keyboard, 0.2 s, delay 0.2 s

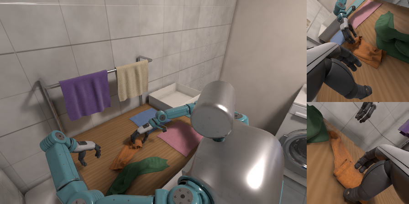R -105 733 721, -35 92 -17, -83 -39 -39, 53, tips 15 12 125, 21 80 126, 4 80 125. L -315 630 501, 1 100 0, -66 1 -75, 50, tips 15 -14 124, 21 -79 126, 4 -79 125. Base. Camera 762, -1 51 86, 100 1 0

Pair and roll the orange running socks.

R> a2 f1 s1 j1 x14 thumb 0 2 0 index 0 -3 0 middle 0 -3 0
